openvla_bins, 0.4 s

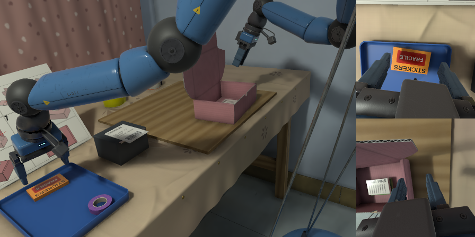R 244 -229 1129, -30 81 50, 49 -32 81, 40. L -339 126 707, -15 76 63, 71 -36 60, 94. Base. Camera 434, -11 -91 -41

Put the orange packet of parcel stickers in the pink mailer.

128 128 128 128 128 128 108 125 130 127 128 127 127 255 128 128 128
